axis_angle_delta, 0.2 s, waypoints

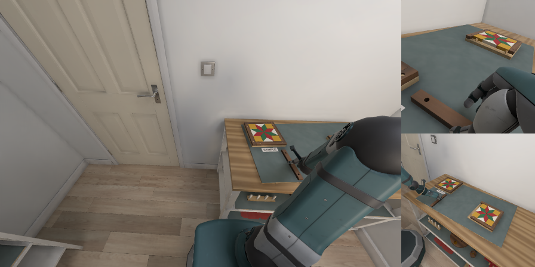R 465 -319 42, 47 13 -87, 26 -96 0, 21, tips 15 22 125, 15 72 125, 6 43 74. Base. Camera 22 177 680, 70 4 -71, 6 -100 0

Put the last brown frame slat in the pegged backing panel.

position: 0.1 0.2 -0.1; rotation: -0.50 -0.14 0.86 0.3; gripper: 2.1; index: 0.0 0.0 0.0; middle: 0.0 0.0 0.0
base: 0.0 0.0 0.0
